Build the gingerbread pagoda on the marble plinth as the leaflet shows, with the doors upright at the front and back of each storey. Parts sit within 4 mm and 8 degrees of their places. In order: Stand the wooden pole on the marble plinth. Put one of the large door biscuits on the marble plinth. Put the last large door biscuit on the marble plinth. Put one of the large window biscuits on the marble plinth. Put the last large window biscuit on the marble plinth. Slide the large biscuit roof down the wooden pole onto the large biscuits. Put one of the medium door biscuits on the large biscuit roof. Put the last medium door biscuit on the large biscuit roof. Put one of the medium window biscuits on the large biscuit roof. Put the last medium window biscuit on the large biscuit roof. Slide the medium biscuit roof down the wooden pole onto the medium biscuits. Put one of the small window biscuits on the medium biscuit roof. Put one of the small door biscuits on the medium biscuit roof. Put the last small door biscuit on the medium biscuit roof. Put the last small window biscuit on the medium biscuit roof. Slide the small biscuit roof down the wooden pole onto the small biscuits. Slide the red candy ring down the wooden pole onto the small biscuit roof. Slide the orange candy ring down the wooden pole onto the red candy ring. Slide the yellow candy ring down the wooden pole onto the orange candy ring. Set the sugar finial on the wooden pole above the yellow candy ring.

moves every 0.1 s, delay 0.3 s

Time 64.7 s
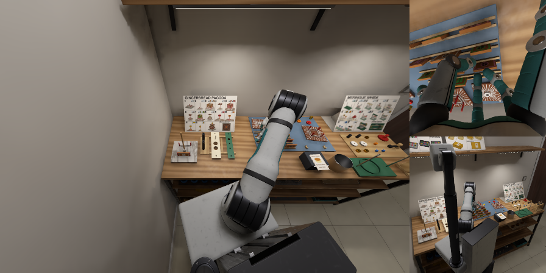C552 R616703414507600495472507596021t500481647i613464629m511515647r490514646l389464631e570588343

R517502509501510499500
hold
R500498499
hold
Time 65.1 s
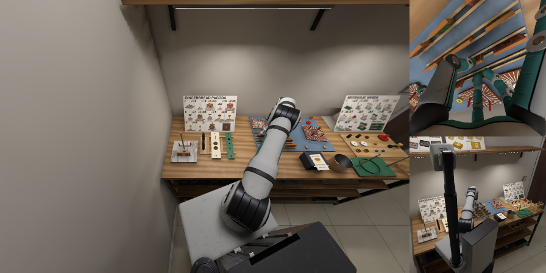C553 R630706422509599493500507600021t500481647i613464629m511515647r490514646l389464631e575604346

R499499499500500499500
hold
R499504498
R498514497500499500500
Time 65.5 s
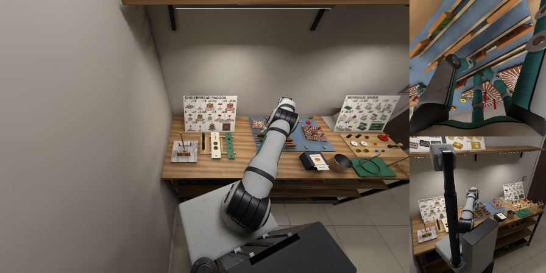C552 R630706422508599493501507600021t500481647i613464629m511515647r490514646l389464631e575605346

R498522497
R499523498
R500517499
hold
